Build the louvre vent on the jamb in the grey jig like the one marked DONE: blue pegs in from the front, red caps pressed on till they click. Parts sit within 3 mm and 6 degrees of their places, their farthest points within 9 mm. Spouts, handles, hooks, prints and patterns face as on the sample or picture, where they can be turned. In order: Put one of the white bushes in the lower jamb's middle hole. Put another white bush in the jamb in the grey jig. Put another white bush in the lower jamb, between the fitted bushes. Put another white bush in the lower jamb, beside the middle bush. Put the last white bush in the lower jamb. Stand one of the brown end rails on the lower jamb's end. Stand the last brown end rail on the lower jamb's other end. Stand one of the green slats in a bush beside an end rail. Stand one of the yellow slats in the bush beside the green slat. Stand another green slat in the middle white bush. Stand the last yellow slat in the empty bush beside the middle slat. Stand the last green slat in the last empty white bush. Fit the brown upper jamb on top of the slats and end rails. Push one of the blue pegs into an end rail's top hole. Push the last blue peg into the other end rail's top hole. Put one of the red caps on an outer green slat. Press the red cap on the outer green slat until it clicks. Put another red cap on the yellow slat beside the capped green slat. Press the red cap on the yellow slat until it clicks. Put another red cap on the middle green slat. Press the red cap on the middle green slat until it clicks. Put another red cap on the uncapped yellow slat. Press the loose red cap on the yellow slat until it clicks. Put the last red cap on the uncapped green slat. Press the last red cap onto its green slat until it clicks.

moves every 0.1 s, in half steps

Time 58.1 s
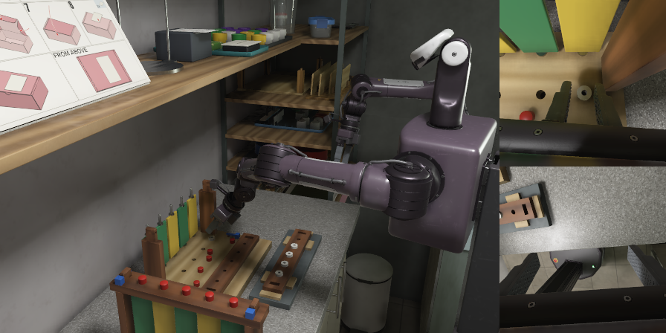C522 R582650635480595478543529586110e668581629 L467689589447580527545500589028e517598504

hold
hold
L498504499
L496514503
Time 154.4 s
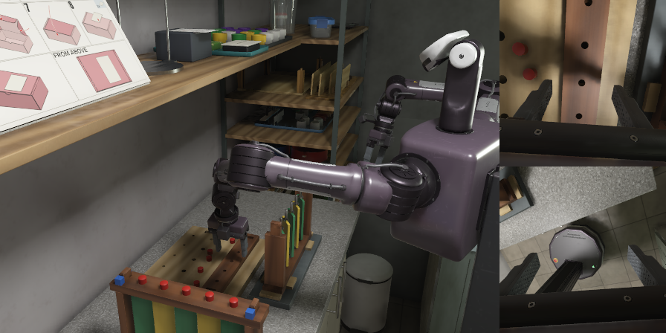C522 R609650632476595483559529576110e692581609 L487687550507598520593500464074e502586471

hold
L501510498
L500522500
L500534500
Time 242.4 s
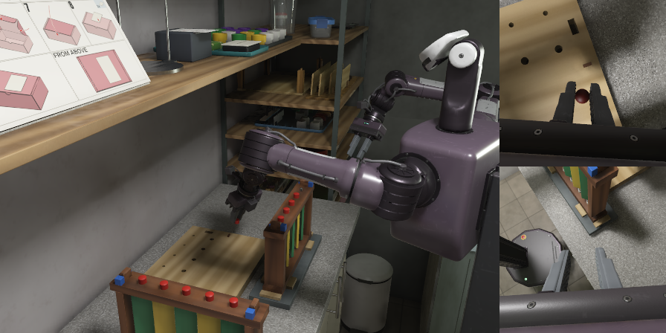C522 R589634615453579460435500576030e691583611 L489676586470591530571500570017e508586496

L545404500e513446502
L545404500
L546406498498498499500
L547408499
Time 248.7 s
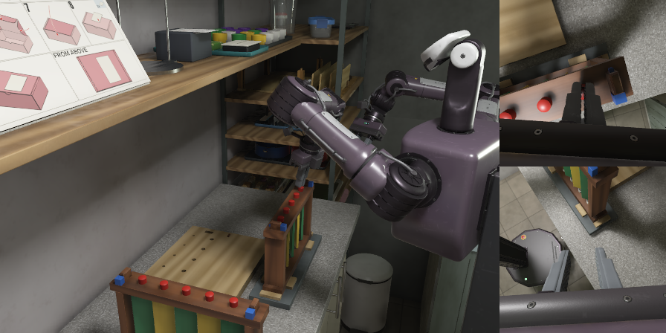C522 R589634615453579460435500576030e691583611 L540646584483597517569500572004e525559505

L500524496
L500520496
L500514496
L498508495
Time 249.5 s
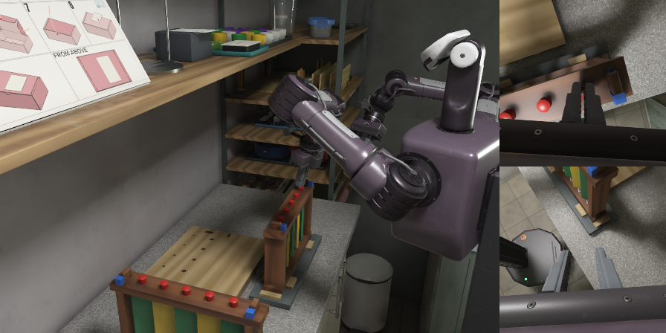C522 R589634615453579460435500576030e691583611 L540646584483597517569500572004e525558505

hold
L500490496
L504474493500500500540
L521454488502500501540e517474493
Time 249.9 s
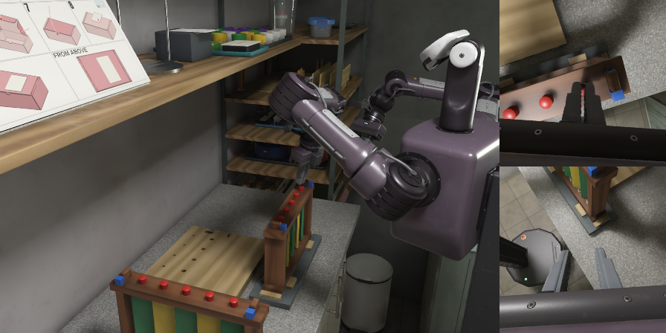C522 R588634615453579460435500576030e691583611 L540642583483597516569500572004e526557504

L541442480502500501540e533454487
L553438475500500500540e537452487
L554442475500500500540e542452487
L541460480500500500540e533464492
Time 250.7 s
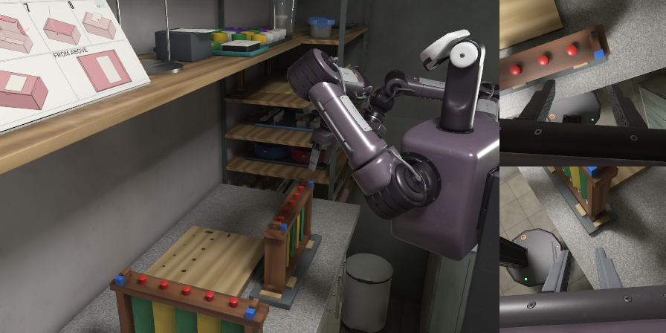C522 R588634615453579460435500576030e691583611 L553628578482597516569501572070e536544499

hold
hold
hold
hold
hold
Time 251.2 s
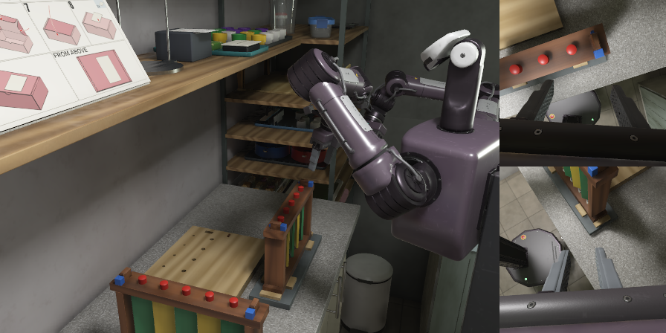C522 R589634615453579460435500576030e691583611 L554627578482597516569501572070e536544499

hold
hold
hold
hold
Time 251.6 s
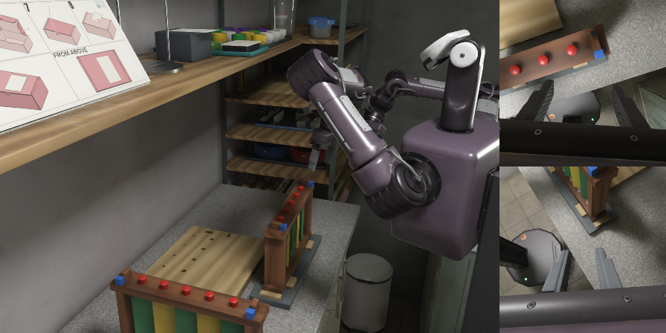C522 R589634615453579460435500576030e691583611 L554628578482597516569501572070e536544499

hold
hold
hold
hold
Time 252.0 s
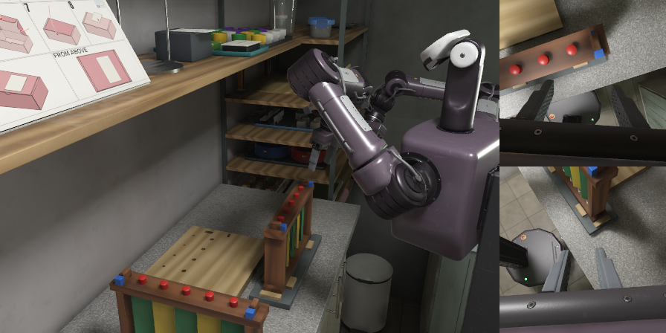C522 R589634615453579460435500576030e691583611 L554628578482597516569501572070e536544499

done
